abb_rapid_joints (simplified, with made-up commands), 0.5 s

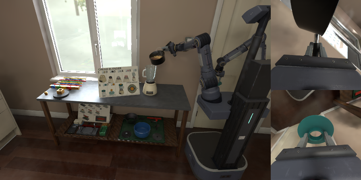R joints -34 31 10 123 -49 47 108, 342 -34 149, 23 -12 -97, 46 89 0, 55. L joints -5 4 -13 105 -113 49 52, 512 495 438, 60 77 -21, -33 48 81, 20. Torso joints 430. Base. Camera -1026 864 811, 88 -5 -48, -6 -100 0
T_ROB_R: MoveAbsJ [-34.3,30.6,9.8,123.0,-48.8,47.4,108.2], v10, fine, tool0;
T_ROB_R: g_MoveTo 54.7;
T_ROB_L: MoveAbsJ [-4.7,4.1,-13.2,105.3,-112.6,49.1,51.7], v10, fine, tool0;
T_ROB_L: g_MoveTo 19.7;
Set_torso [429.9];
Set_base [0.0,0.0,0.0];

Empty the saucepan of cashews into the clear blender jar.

T_ROB_R: g_MoveTo 44.7;
T_ROB_L: MoveAbsJ [-3.8,-1.3,-13.6,101.9,-104.0,42.4,50.5], v80, fine, tool0;
T_ROB_L: g_MoveTo 0.0;
